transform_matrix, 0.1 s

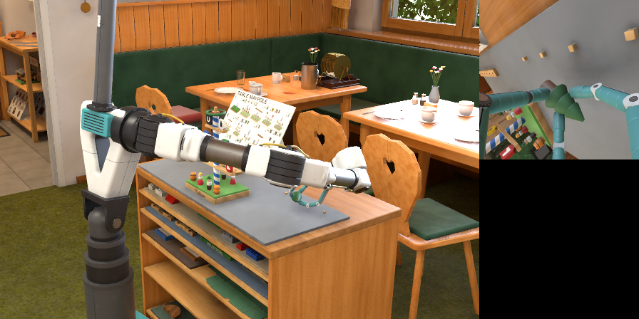R 581 -321 819, 8 76 -64, -86 -27 -42, 27, tips 0 -19 199, 18 11 199, -17 10 200. Base. Camera -987 -1546 1628, 68 66 -32, 69 -72 0
matrix: 0.497 -0.864 0.075 0.581 -0.589 -0.272 0.761 -0.321 -0.637 -0.423 -0.644 0.819; gripper: 0.027; thumb: 0.000 -0.019 0.199; index: 0.018 0.011 0.199; middle: -0.017 0.010 0.200
base: 0.000 0.000 0.000

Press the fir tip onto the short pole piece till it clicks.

matrix: 0.065 -0.998 -0.021 0.583 -0.655 -0.058 0.753 -0.316 -0.753 -0.035 -0.657 0.825; gripper: 0.013; thumb: 0.000 -0.012 0.197; index: 0.007 0.005 0.196; middle: -0.007 0.005 0.196
